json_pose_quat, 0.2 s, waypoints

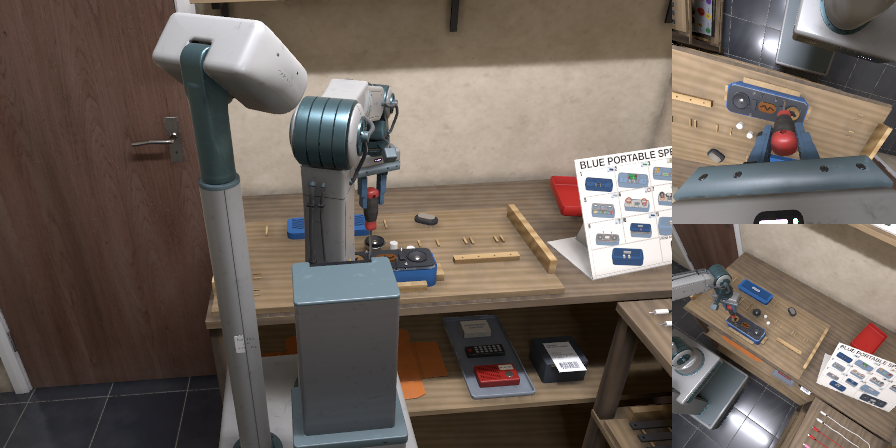R 354 -114 258, 2 1 -100, -32 95 0, 31. Base. Camera -734 58 820, 87 -7 -49, -10 -99 -2
{"arm": {"position": [0.354, -0.114, 0.258], "rotation": [0.013, -0.161, 0.987, 0.002], "gripper": 0.031}, "base": [0.000, 0.000, 0.000]}

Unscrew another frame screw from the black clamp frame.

{"arm": {"position": [0.354, -0.115, 0.256], "rotation": [0.009, -0.412, 0.911, -0.001], "gripper": 0.000}}
